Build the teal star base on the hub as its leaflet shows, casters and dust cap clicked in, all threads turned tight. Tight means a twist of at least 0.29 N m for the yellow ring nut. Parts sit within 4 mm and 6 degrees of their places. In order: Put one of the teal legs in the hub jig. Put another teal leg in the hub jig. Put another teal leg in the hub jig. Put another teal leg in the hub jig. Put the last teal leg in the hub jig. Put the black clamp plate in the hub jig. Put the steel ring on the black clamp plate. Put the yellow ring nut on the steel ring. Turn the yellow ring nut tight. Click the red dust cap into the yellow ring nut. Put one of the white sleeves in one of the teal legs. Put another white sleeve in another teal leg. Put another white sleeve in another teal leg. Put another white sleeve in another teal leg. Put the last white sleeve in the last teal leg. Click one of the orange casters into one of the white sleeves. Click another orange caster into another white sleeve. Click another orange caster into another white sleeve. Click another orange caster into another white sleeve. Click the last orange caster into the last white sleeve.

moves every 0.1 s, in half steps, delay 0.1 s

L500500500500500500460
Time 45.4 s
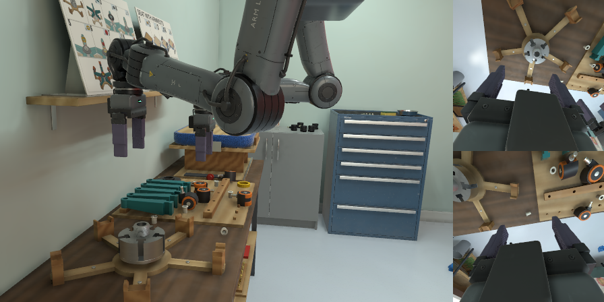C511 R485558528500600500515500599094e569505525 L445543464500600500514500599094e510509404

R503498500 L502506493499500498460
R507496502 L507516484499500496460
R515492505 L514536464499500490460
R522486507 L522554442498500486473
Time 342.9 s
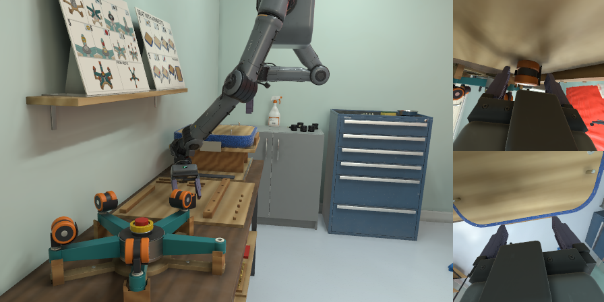C511 R531542734500600500514500599094e614491724 L469608575521571432596500529074e513506578

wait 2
L500500500500500500460
L500500500500500500460
L500500500500500500460
hold
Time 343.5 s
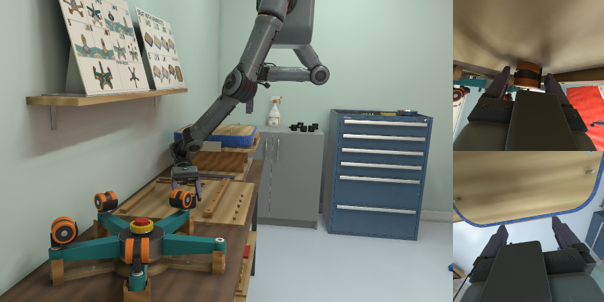C511 R531542734500600500514500599094e614491724 L469609574520571432596500529074e513506579

L502500499500500500460
L500500500500500500460
L500500500500500500490
L500500500500500500490
L500500500500500500490
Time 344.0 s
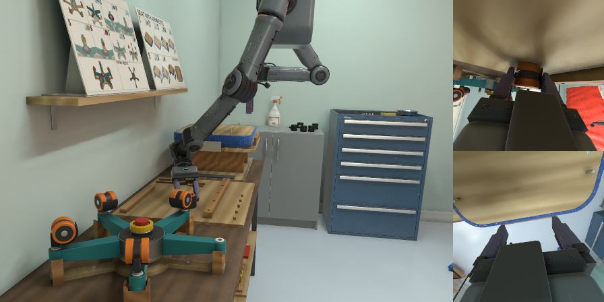C511 R531542734500600500514500599094e614491724 L469609574520571432596500529057e513506578

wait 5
L502484499
L505468496501496502500
L516462481508486503500
L528462465515472505500
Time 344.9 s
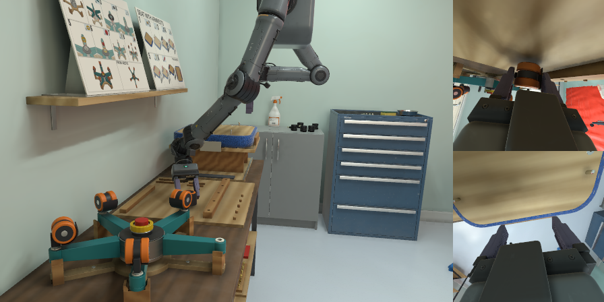C511 R531542734500600500514500599094e614491724 L469605574521571433595500530057e515506574

L540460445522456510500
L545460433529446515500
L546460421528440521500
L542462420526436525500
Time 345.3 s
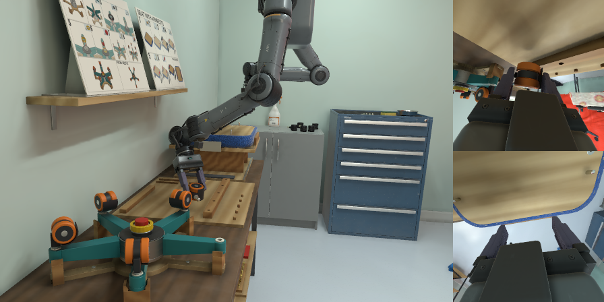C511 R531542734500600500514500599094e614491724 L477597563532583455582500558057e536508563

L535466418523434527500
L531470413520432533500
L525470410514432535500
L523474410510432536500
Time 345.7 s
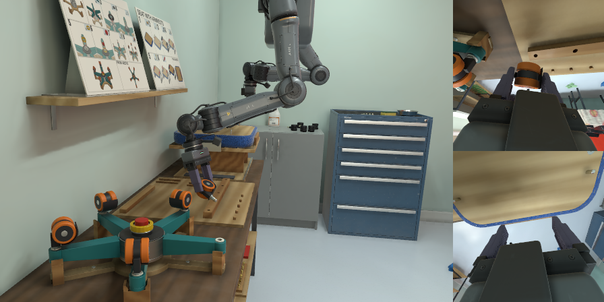C511 R531542734500600500514500599094e614491724 L486589545526596488543500590057e556510574

L515476410507432539500
L513476407501430541500
L509478403495428541500
L504480400490428540500e390492547
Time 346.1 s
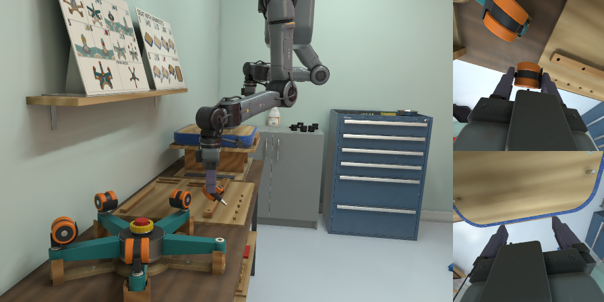C511 R531542734500600500514500599094e614491724 L492583524499600500492500600057e548511593

L500480395483426541500e382484528
L498484393477426538500e394480509
L499486391473426536500e408480494
L494488389468424533500e422480485
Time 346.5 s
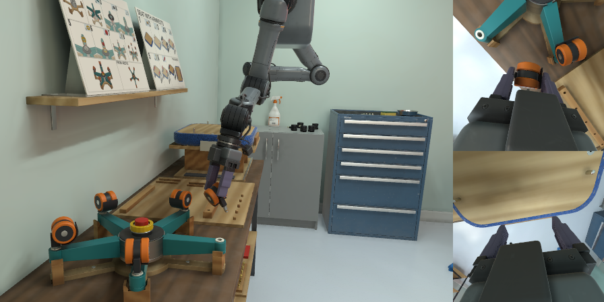C511 R531542734500600500514500599094e614491724 L495579501475595480440501580057e524508599

L490488387465424527500e435482477
L488492394464430520500e444482469
L486496407466440516500e451482461
L484500432475456511500
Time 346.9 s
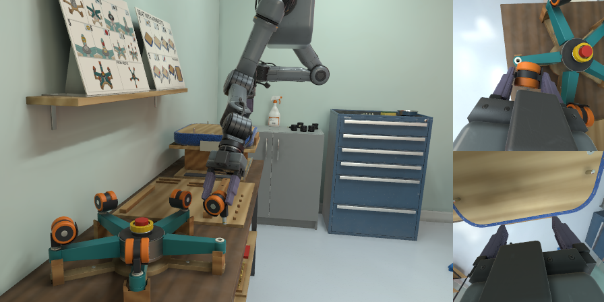C511 R531542734500600500514500599094e614491724 L496577477479580443406501535057e510505594

L485502458484474506500
L486502480
L490500495498498501500
hold
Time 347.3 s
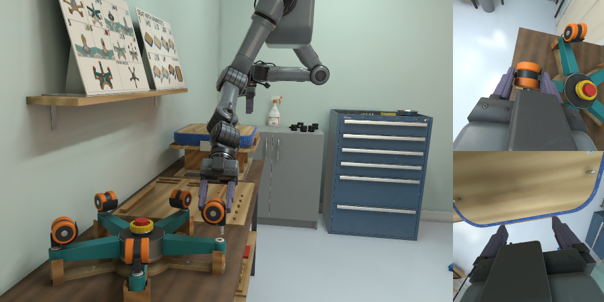C511 R531542734500600500514500599094e614491724 L495578466491570430401500514057e505503587

hold
hold
hold
hold
L497500500
